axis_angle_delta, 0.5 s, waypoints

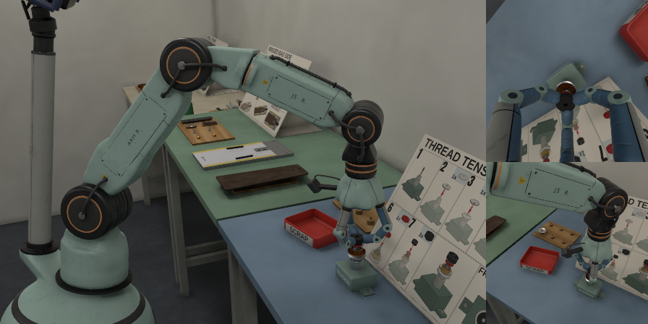R 329 -411 92, -1 1 -100, 100 7 -1, 19, tips 0 -20 131, 14 9 131, -14 9 131. Base. Camera -444 -1064 661, 56 74 -36, 79 -62 -5

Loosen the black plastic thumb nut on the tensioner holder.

position: -0.2 0.1 0.2; rotation: 0.01 -0.01 1.00 61.5; gripper: 0.5; thumb: 0.0 1.4 -0.9; index: -1.8 -1.2 -1.5; middle: 1.8 -1.1 -1.6
base: 0.0 0.0 0.0
